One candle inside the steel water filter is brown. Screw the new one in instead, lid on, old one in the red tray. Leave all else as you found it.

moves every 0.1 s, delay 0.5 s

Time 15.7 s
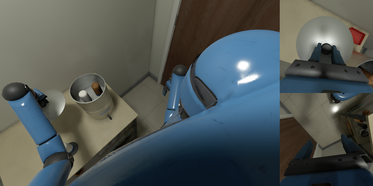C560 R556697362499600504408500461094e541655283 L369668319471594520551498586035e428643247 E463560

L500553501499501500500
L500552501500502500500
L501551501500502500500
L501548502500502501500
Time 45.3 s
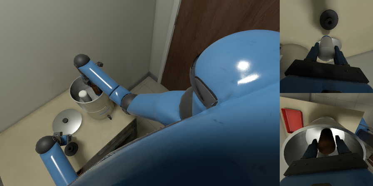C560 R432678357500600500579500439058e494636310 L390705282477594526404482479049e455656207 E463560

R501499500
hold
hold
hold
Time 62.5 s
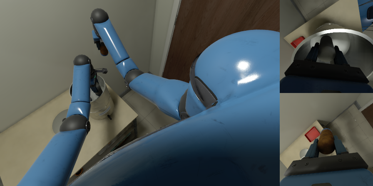C560 R445640408480594528595512528048e498621333 L432678357500600500490500401048e444622278 E463560

L500500500500554500500
L500500500500554500500
L500500500500554500500
L500500500500554500500
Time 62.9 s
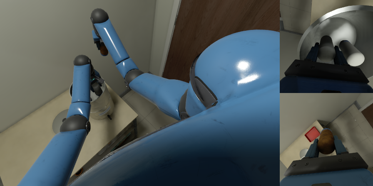C560 R445640408480594528595512528048e498621333 L432678357500600500419500441048e444623278 E463560

L501500500500554500500
L501500500500554500500
L501500500500555500500
L501500499500555500500
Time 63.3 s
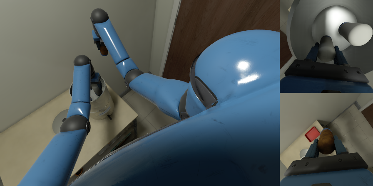C560 R445640408480594528595512528048e498621333 L432679357500600500402500520048e444623278 E463560

L501500499500554500500
L501500499500554500500
L501499499500554500500
L501499499500554500500
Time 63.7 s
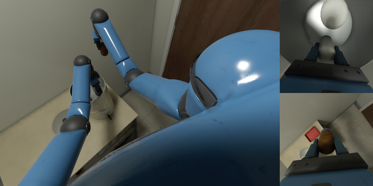C560 R445640408480594528595512528048e498621333 L432679357500600501450499586048e444623278 E463560

L501499499500554500500
L501499499500554500500
L501499499500550500510
L501499499500531500500
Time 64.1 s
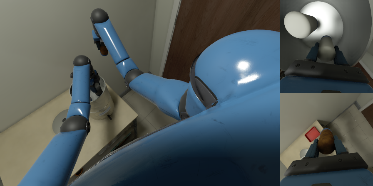C560 R445640408480594528595512528048e498621333 L432679357500600500530499595048e444623278 E463560

L501499499500511500500
hold
hold
hold
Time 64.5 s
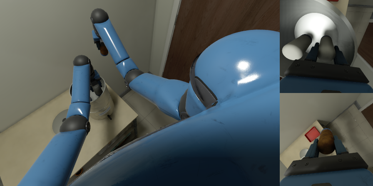C560 R445640408480594528595512528048e498621333 L432679357501600500590499544048e444623278 E463560

hold
hold
L500500500500477500500
L500500499500453500500
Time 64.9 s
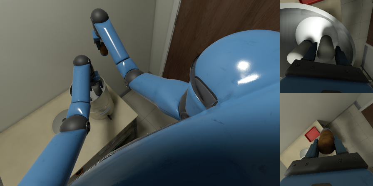C560 R445640408480594528595512528048e498621333 L432679357501600500594499535058e444623278 E463560

L500499499500446500500
L500499499500446500500
L500499500500446500500
L500500500500446500500
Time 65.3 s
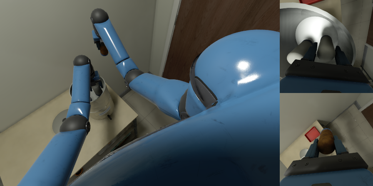C560 R445640408480594528595512528048e498621333 L433679357501600500588499548058e444622278 E463560

L500499500500446500500
L500499500500446500500
L500499499500446500500
L501500499500446500500
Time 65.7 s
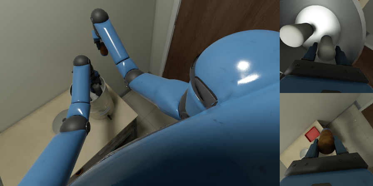C560 R445640408480594528595512528048e498621333 L432679357501600500523499597058e444623278 E463560

L501500499500446500500
L500499500500446500500
L500499500500446500500
L500500500500446500500
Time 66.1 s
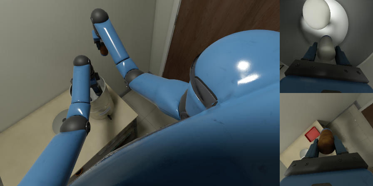C560 R445640408480594528595512528048e498621333 L432679357500600501444499583058e444623278 E463560

L500500499500446500500
L500499499500446500500
L500499499500446500500
L500499500500446500500
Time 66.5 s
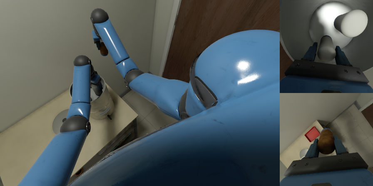C560 R445640408480594528595512528048e498621333 L432679357499600500401499513058e444623278 E463560

L500500499500446500500
L500500499500446500500
L500500499500446500500
L501499500501446500500
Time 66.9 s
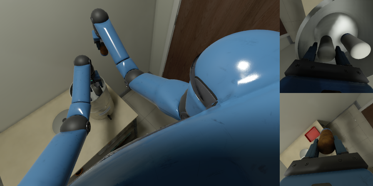C560 R445640408480594528595512528048e498621333 L432679357499600500424499435058e444623278 E463560

L501499500501446500500
L500500499500446500500
L500500499500446500500
L500499500500446500500
